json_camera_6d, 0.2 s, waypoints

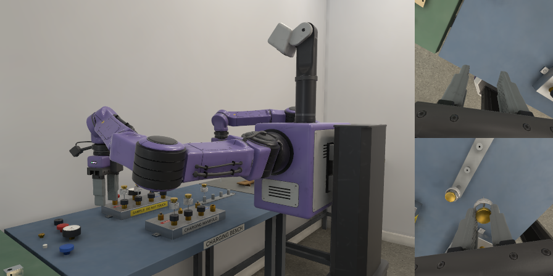R 65 121 1454, 0 100 7, 100 0 3, 23. L -280 168 852, 0 100 7, 32 -7 95, 45. Base. Camera 405, 0 -100 -6
{"right": {"position": [0.065, 0.121, 1.454], "rotation": [-0.033, -0.072, 0.997, 0.999, 0.000, 0.033], "gripper": 0.023}, "left": {"position": [-0.280, 0.168, 0.852], "rotation": [-0.949, -0.021, 0.315, 0.315, -0.066, 0.947], "gripper": 0.045}, "base": [0.000, 0.000, 0.000]}

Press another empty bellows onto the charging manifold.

{"right": {"position": [0.045, 0.127, 1.384], "rotation": [-0.034, -0.066, 0.997, 0.999, 0.001, 0.034], "gripper": 0.000}, "left": {"position": [-0.280, 0.168, 0.852], "rotation": [-0.949, -0.022, 0.315, 0.315, -0.067, 0.947], "gripper": 0.045}, "base": [0.000, 0.000, 0.000]}
